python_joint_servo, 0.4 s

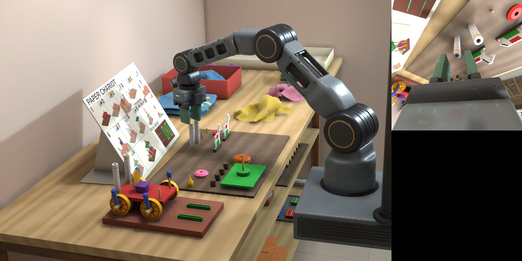R joints 21 43 69 0 67 10, 588 -203 118, 1 0 -100, -52 -85 0, 33. Torso joints 408. Base. Camera -94 1675 815, 31 -88 -35, -95 -32 -5
arm.servo_j([0.367, 0.743, 1.212, -0.002, 1.178, 0.181])
arm.gripper.move(0.033)
torso.move(0.408)
base.move(0.000, 0.000, 0.000)

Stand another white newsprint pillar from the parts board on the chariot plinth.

arm.servo_j([0.369, 0.791, 1.231, 0.000, 1.119, 0.169])
base.move(0.000, 0.000, -0.001)
